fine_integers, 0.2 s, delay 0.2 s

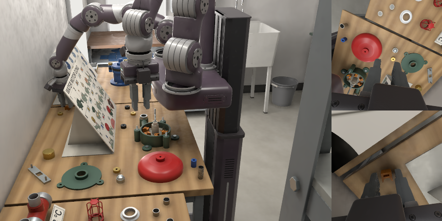R 538 -292 889, -4 -9 -100, -93 38 1, 31. L 205 354 1161, 1 0 -100, 97 24 1, 23. Base. Camera 231 1206 1545, -10 -90 -43, -99 11 -1
53812,-29249,88947,17044,-25376,732,3115,20539,35437,116090,19270,24671,46,2314,0,0,0

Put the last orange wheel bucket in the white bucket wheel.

53804,-29241,88250,17081,-25385,745,3115,20503,35452,116089,19263,24664,59,2314,4,4,1
